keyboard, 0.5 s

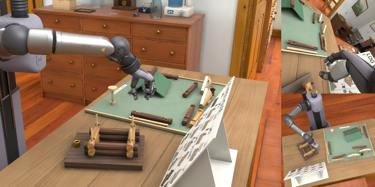R 12 476 1128, -6 100 -1, 92 6 39, 27, tips 13 20 104, 20 59 106, 6 59 105, -8 33 55. Base. Camera 643, 1 38 92, 100 -2 0

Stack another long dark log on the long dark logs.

> d33 f48 w109 k3 q30 j2
